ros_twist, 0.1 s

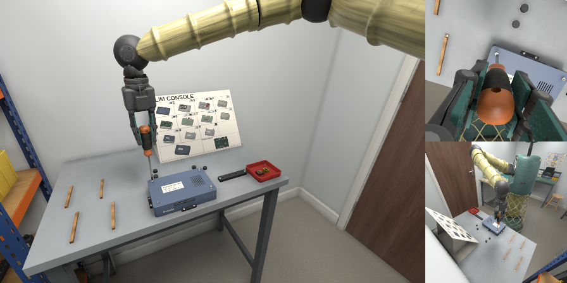R 835 -183 221, -1 1 -100, -38 -92 0, 30. Base. Camera 329 110 472, 57 -70 -44, -77 -63 1

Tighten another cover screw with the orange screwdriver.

twist: {linear: {x: 0.004, y: -0.008, z: 0.002}, angular: {x: -0.01, y: -0.01, z: 1.89}}
gripper: {position: 0.022}
cmd_vel: {linear: {x: 0.000, y: 0.000}, angular: {z: 0.00}}
